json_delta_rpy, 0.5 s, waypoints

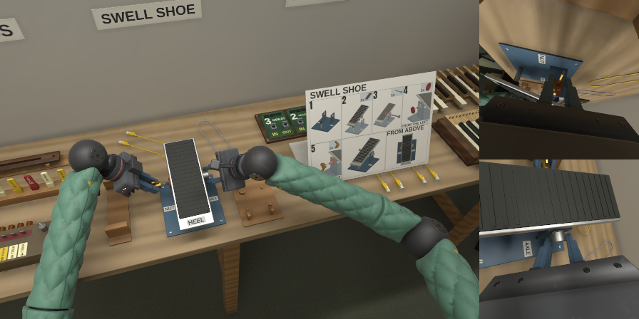R 932 105 70, 52 54 -67, 80 -3 60, 27. L 940 266 71, -3 -62 -78, 100 -5 1, 19. Base. Camera 317 224 881, 61 -21 -77, -31 -95 2

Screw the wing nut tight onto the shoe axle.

{"right": {"position": {"x": -0.2, "y": 0.3, "z": 0.0}, "rotation": {"roll": 0.7, "pitch": -0.2, "yaw": 0.2}, "grip": 0.00}, "left": {"position": {"x": 1.0, "y": 0.4, "z": 0.1}, "rotation": {"roll": 0.3, "pitch": -0.7, "yaw": -0.4}, "grip": 0.00}}
